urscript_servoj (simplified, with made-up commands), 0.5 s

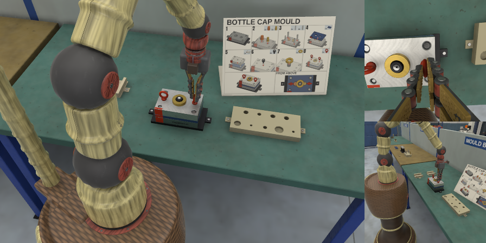R joints -10 5 35 103 0 37 167, 507 81 991, 0 0 -100, 38 -92 0, 7. Torso joints 273. Base. Camera -203 -402 1807, 53 40 -75, 59 -81 -2
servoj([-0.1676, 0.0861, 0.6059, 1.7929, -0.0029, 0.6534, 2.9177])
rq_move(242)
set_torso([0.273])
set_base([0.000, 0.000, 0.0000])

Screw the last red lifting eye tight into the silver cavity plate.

servoj([-0.1693, 0.0854, 0.6084, 1.7956, -0.0066, 0.6486, 2.4562])
rq_move(174)
set_base([0.000, 0.000, -0.0001])
